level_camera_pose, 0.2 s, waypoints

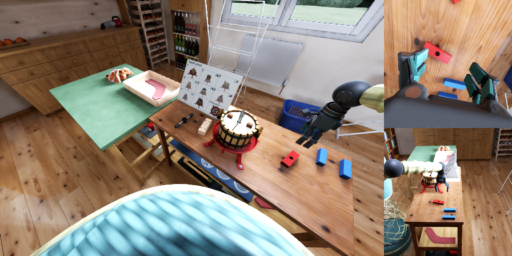R 525 470 368, -2 100 0, 63 1 77, 91. Camera 1375, 0 74 67, 100 0 0
R631618342498600500563501577091

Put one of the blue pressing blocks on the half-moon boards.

R643623340499600500563500577100
